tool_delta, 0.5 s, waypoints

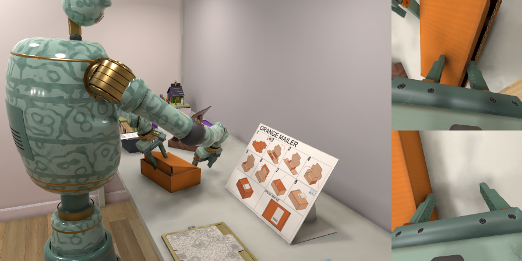R 41 618 1450, -29 88 38, 79 -1 62, 90. L -135 556 1373, 34 90 27, -70 44 -56, 45. Base. Camera 1456, 1 30 96, 100 -3 0

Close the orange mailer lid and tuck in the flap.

R500500500 L500508512449500500505 B500500500
